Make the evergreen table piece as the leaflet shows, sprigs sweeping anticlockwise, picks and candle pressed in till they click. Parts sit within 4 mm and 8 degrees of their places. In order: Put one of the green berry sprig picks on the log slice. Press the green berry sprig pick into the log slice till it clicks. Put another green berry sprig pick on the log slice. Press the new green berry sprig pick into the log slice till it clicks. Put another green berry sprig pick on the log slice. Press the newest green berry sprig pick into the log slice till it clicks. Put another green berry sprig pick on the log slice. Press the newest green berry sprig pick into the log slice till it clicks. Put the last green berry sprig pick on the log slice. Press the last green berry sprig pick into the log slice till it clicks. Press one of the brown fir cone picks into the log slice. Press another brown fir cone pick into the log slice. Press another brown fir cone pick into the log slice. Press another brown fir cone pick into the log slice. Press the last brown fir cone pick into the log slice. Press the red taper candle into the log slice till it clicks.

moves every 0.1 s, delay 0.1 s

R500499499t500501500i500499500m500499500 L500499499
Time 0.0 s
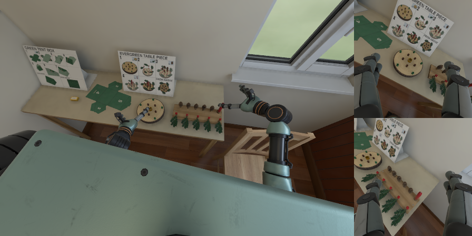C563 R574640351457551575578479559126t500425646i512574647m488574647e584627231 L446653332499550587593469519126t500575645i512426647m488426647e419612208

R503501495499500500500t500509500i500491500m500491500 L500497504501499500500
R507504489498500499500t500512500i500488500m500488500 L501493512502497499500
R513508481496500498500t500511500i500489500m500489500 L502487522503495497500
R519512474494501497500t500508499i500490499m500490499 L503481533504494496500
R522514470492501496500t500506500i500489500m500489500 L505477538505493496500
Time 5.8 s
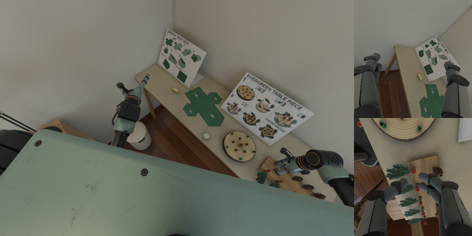C563 R636683269500600500583500556022t500480645i512519647m488519647e622596196 L450632363488538592583453531126t500575645i512426647m488426647e435628235

hold
hold
hold
hold
hold
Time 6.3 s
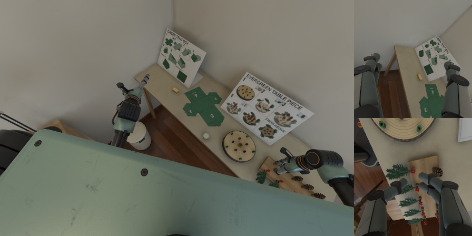C563 R636683269500600500583500556022t500480645i512519647m488519647e623596196 L450632364488538592583453531126t500575645i512426647m488426647e436628235

R500508497
R500516496
R499521496
R499523496
R499524495500501500500
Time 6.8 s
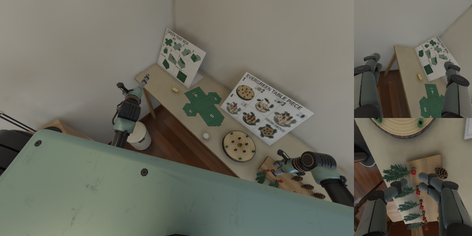C563 R636691268500600500583500556022t500480645i512519647m488519647e618601197 L450632364487538592583453531126t500575645i512426647m488426647e435628236

R500521496
R500519498
R499516499
R499514499
R499512499
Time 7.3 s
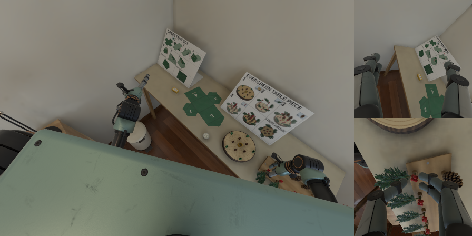C563 R636702267500600500584500555022t500480645i512519647m488519647e611609200 L450632364487538592583453531126t500575645i512426647m488426647e435628236

R499507500
hold
hold
Rt500503500i500496500m500496500
Rt500504500i500495500m500495500
Rt500504500i500495500m500495500
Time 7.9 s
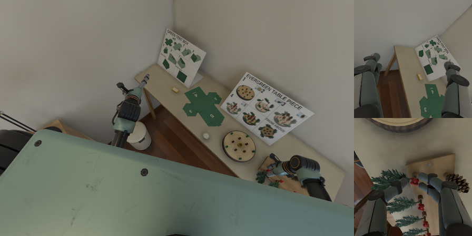C563 R636705267500600500584500555020t500481645i512518647m488518647e609611201 L450632364487538592583453531126t500575645i512426647m488426647e435628236

Rt500504500i500495500m500495500
Rt500504500i500495500m500495500
Rt500504500i500495500m500495500
Rt500504501i500500499m500499500
Rt500499500i500498499m500498499
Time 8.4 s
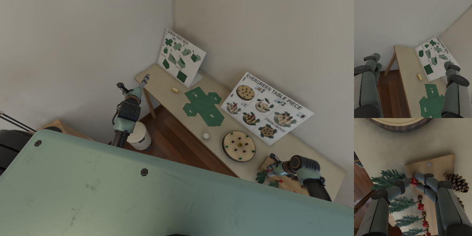C563 R636705267500600500584500555008t500487645i512512647m488512647e609611201 L450632364487538592583453531126t500575645i512426647m488426647e435628236

Rt500504498i500495498m500495498
Rt500507496i500491497m500492497
Rt500510495i500490496m500490496
R499499499i500491497m500492497
hold
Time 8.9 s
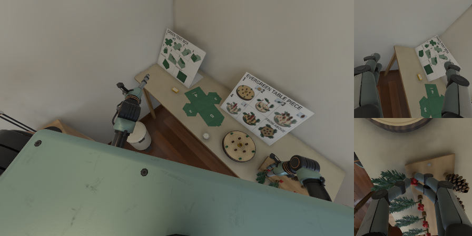C563 R636705267500600500584500555005t500488644i512511646m488510646e608611201 L450632364487538592583453531126t500575645i512426647m488426647e435628236

hold
R499497499499500501500
R500495500498500502500
R500494500498500502500
R499493500
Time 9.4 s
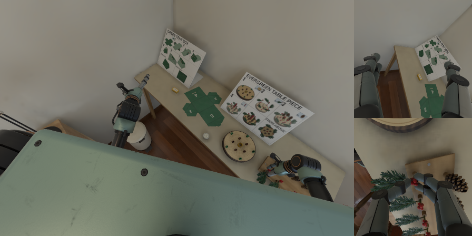C563 R636704267498600498584503555005t500488644i512511646m488510646e609611202 L450632364487538592583453531126t500575645i512426647m488426647e435628236

R499492499
R499489499
R499483499
R499478500
R496475505
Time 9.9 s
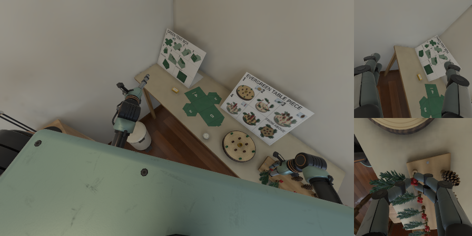C563 R636698267498600498584503555005t500488644i512511646m488510646e612608201 L450632364487538592583453531126t500575645i512426647m488426647e435628236

R491475510
R486481518499502500500
R481489526499504500500
R475495535500506500500
R470498540500508500500
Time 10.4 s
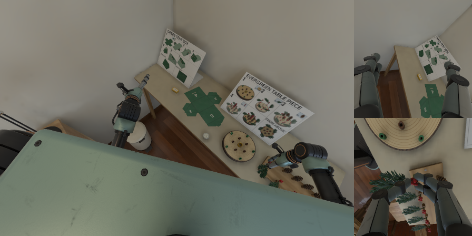C563 R629688277497600497586504551005t500488644i512511646m488510646e612609203 L450632364487538592583453531126t500575645i512426647m488426647e435628236

R469499543500509500500
R469499544500509500500
R469498543500509500500
R469499542500510500500
R468499543501510500500
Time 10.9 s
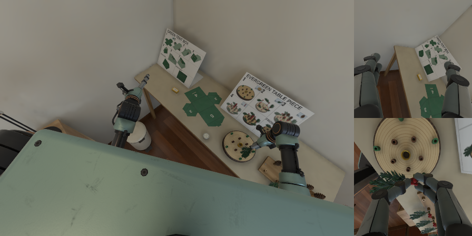C563 R613688301496600497593504536005t500488644i512511646m488510646e595623224 L450632364487538592583453531126t500575645i512426647m488426647e436628235

R470499542501508499500
R473499538500507499500
R475500534500506500500
R481505525
R487510517501501500500
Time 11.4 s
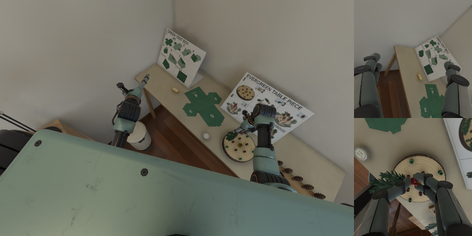C563 R598689322496600498597504523005t500488644i512511646m488510646e580625245 L450632363487538592583453531126t500575645i512426647m488426647e436628235

R493515509
R497516503
R499510500
hold
R500499499
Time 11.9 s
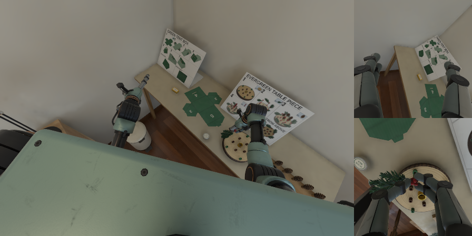C563 R595696326496600498597504522005t500488644i512511646m488510646e576623251 L450632363487538592583453531126t500575645i512426647m488426647e435628235

hold
R500499499
hold
R501499499
R501499499
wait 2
R500503499500503499500
R500506499500504498500
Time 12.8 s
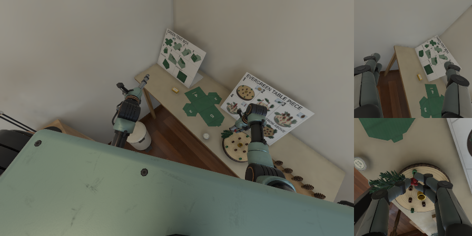C563 R596696326497600499598504522005t500488644i512511646m488510646e576623251 L450632363487538592583453531126t500575645i512426647m488426647e436628235

R499506500500503499500
R500505500
R500505499
R500504498
R499502499
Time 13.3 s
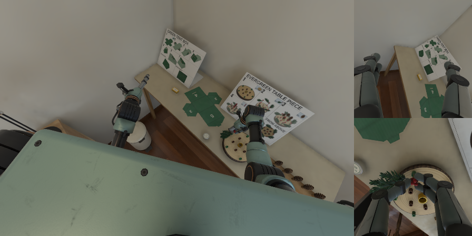C563 R596700326498600498598502518005t500488644i512511646m488510646e576623252 L450632363487538592583453531126t500575645i512426647m488426647e436628235

R500500499
R500499499
hold
hold
R500502499
R500504499
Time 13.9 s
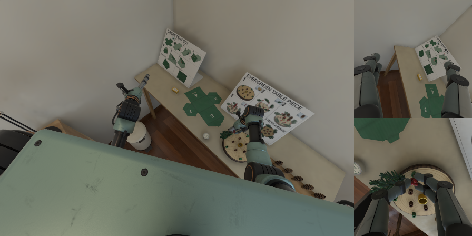C563 R596700326498600498598502518005t500488644i512511646m488510646e576623252 L450632363487538592583453531126t500575645i512426647m488426647e436628235

R500503499
Rt500506497i500493497m500495498
Rt500502499i500498499m500498499
Rt500499500i500501500m500501500
Rt500498500i500503500m500503500
Rt500497500i500504500m500504500
Rt500496500i500505500m500505500
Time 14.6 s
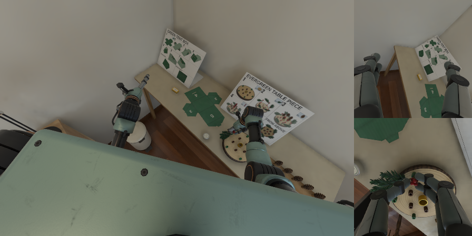C563 R596702326498600498598502518009t500486645i512513646m488512646e576623253 L450632363487538592583453531126t500575645i512426647m488426647e436628235

Rt500494500i500507500m500508500
Ri500505500m500506500
Rt500497501
hold
R499497499
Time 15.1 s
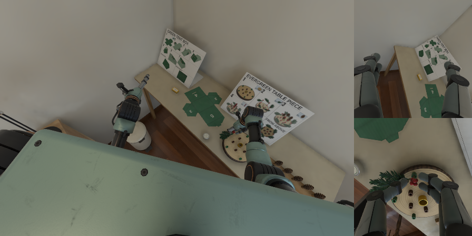C563 R596702326498600498598502518022t500480645i512519646m488519646e576623253 L450632363487538592583453531126t500575645i512426647m488426647e436628235

R499490499
R497484499
R491485497
R485490496
R489497497
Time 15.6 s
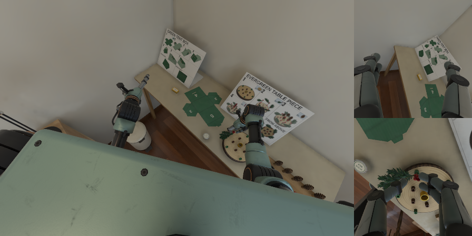C563 R593696325498600499598502518023t500480645i512520646m488520646e574624251 L450632363487538592583453531126t500575645i512426647m488426647e435628235

R496503498
R500507499
R500508500
R500509499
R499512499i500502502m500501501
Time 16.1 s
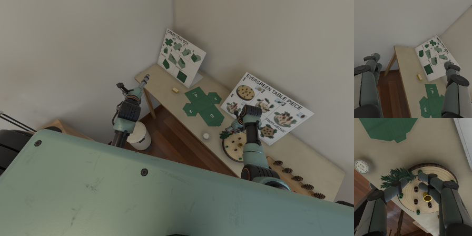C563 R592698326498600499598502518021t500480645i512518645m488519646e573624251 L450632364488538592583453531126t500575645i512426647m488426647e436628236

R499514499
R498516498i500504504
R497516498i500506505m500504502
Ri500508506
Ri500509507m500506503
Ri500510507
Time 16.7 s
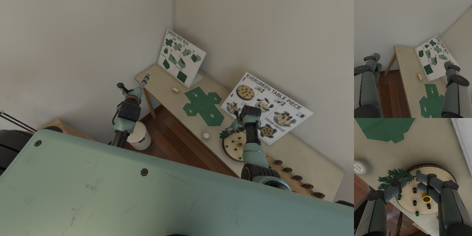C563 R593699327500600500598500517019t500480646i512515643m488516645e574624253 L450632364488538592583453531126t500575645i512426647m488426647e436628237

Ri500511508m500507503
Ri500512508m500508503
R497514498i500513508m500508503
R497505498i500514508m500509503
R499494496i500515508
R509485488m500506501
